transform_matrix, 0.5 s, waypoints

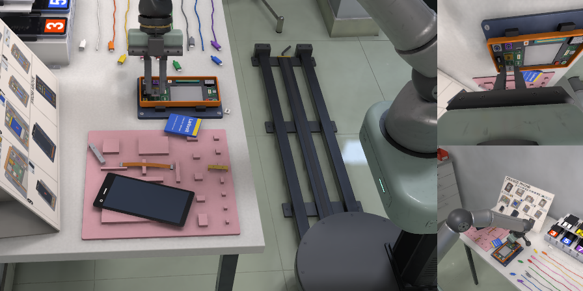R 607 -97 45, 1 42 -91, -100 1 0, 16. Camera 645 898 918, -13 -68 -72, -99 10 8
matrix: -0.008 -1.000 0.007 0.607 -0.907 0.010 0.421 -0.097 -0.421 -0.003 -0.907 0.045; gripper: 0.016

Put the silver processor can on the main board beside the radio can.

matrix: -0.012 -1.000 0.005 0.608 -0.907 0.013 0.420 -0.097 -0.420 0.000 -0.907 0.033; gripper: 0.015
